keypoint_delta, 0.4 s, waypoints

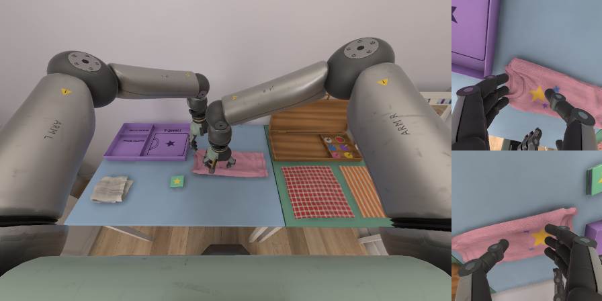R -28 560 368, -4 99 16, -97 -7 21, 61, tips 0 -40 145, 23 39 146, 0 39 147, -23 38 146. L -111 564 485, -1 100 -5, 98 3 21, 61, tips 0 40 145, 23 -38 146, 0 -39 147, -23 -38 147. Base. Head 0 52. Camera 1444, 0 79 62, 100 0 0

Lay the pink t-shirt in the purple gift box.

R422533517506498507493503474t500500500i500500500m500500500r500500500 L510526516502499469489497504t500500500i500500500m500500500r500500500 B500500500
